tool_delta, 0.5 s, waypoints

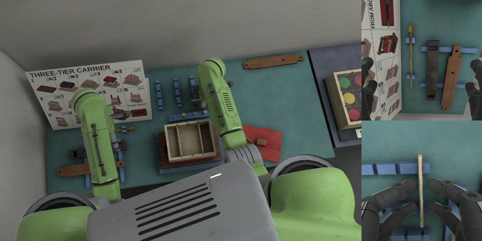R 88 1197 417, 0 100 -1, 14 -1 -99, 14, tips 18 -15 147, 18 15 147, -18 15 147, -18 -15 146. L -248 1062 263, 0 100 0, 15 0 -99, 126, tips 18 74 147, 18 -74 147, -18 -74 147, -18 74 147. Base. Camera 1235, -1 96 26, 100 1 0

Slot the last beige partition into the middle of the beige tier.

R500500501500500500487t500507500i500492500m500489500r500508500 L500500500i500500500m500500500 B500500500
